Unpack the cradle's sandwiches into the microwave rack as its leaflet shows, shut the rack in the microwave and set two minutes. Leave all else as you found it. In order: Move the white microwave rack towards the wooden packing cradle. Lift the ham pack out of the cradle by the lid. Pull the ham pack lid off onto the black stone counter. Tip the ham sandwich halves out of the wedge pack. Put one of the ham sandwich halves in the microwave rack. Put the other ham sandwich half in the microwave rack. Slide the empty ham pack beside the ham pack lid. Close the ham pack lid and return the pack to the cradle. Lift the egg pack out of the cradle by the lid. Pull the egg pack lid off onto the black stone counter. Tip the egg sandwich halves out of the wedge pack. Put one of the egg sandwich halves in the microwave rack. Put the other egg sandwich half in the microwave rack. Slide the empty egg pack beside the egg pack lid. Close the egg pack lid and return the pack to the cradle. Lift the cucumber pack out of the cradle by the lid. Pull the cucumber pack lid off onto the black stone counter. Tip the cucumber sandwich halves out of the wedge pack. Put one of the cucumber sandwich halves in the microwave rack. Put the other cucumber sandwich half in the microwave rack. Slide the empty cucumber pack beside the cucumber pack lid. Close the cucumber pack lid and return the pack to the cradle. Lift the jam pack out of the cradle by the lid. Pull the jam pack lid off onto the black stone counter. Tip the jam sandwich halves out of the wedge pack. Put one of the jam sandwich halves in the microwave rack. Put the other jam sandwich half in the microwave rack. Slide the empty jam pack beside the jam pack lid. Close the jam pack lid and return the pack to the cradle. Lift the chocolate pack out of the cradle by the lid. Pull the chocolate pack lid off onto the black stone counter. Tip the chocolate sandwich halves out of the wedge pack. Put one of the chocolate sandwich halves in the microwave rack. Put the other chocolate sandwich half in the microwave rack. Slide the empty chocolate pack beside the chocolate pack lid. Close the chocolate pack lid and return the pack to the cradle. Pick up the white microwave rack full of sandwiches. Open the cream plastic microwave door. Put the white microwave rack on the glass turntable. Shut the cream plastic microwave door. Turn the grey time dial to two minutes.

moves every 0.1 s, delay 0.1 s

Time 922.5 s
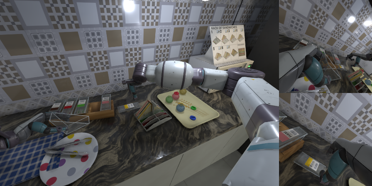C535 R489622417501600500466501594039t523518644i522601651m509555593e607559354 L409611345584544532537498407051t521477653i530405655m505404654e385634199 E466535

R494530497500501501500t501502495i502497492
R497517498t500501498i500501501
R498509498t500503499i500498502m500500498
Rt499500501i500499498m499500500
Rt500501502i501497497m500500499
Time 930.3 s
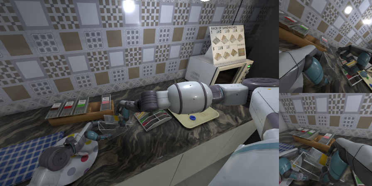C535 R471624364452585480461500592027t524525634i525589635m509556578e622565343 L457634352585542532537498407051t522477653i530405655m506404654e411651202 E466535

hold
R500500500
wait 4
L500501500t503462489
hold
L500501500
hold
hold
R495500493
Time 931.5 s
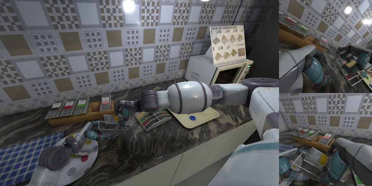C535 R471624364452585480461500592027t524525634i525589635m509556578e622565343 L457634352585542532536498407051t522477653i530405655m506404654e411651202 E466535

R489500486500500499500
R485500481
R485501482500501499500
R490504487500501499500
R494506493
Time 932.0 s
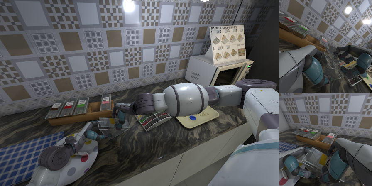C535 R466624358452586480462500592027t524525634i525589635m509556578e618568346 L457634352585542532536498407051t522477653i530405655m506404654e411651202 E466535

R496507497
R496508499
R496508499e495502503
R495510498
R494511497
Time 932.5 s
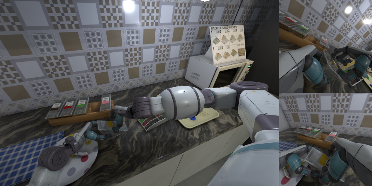C535 R463627356453586481462500593027t524525634i525589635m509556578e615570347 L457635352585542532537497407051t521476653i530405655m506404654e411651202 E466535

R494512497
R495510498
L504496501
R497505498
R499502499
